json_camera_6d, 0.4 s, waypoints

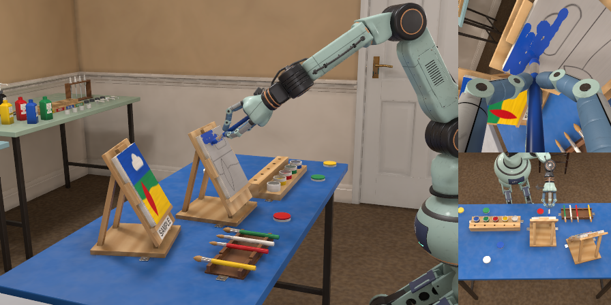R 0 -62 1573, -72 52 45, 58 81 -2, 6, tips 0 -11 145, 10 5 145, -9 5 145. Base. Camera 608, -1 -97 -25
{"arm": {"position": [0.000, -0.062, 1.573], "rotation": [0.377, -0.250, 0.892, 0.579, 0.815, -0.016], "gripper": 0.006, "thumb": [0.000, -0.011, 0.145], "index": [0.010, 0.005, 0.145], "middle": [-0.009, 0.005, 0.145]}, "base": [0.000, 0.000, 0.000]}

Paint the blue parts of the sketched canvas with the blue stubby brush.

{"arm": {"position": [-0.007, -0.056, 1.541], "rotation": [0.378, -0.244, 0.893, 0.580, 0.814, -0.023], "gripper": 0.011, "thumb": [0.000, 0.008, 0.133], "index": [-0.014, -0.010, 0.125], "middle": [0.014, -0.008, 0.128]}, "base": [0.000, 0.000, 0.000]}
